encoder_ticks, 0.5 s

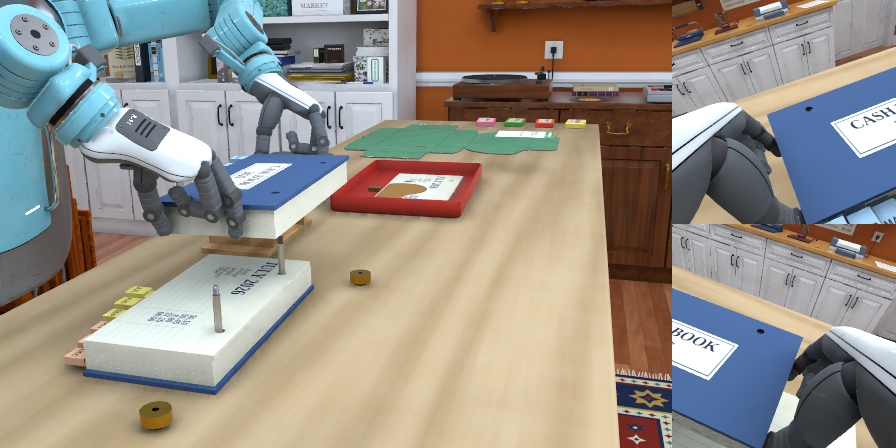R joints 107 57 -101 126 55 -52 95, 503 -134 117, 1 45 -89, 100 -4 -1, 40, tips 8 10 124, 12 88 124, 6 44 73. L joints 116 55 -111 126 55 -48 98, 505 129 122, 2 -45 -89, -100 -4 0, 41, tips 7 -10 124, 12 -88 125, 6 -44 72. Torso joints 252. Base. Camera 833 -759 309, -27 92 -27, 96 28 -2
3267,2698,894,3486,2675,1455,3126,40,8,10,124,12,88,124,6,44,73,3369,2670,784,3481,2679,1498,3167,41,7,-10,124,12,-88,125,6,-44,72,252,0,0,2048

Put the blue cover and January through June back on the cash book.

3264,2688,897,3487,2675,1474,3122,40,16,9,124,15,84,125,6,44,73,3366,2664,788,3481,2682,1520,3160,40,15,-9,125,15,-85,125,6,-44,72,252,-1,-94,2048
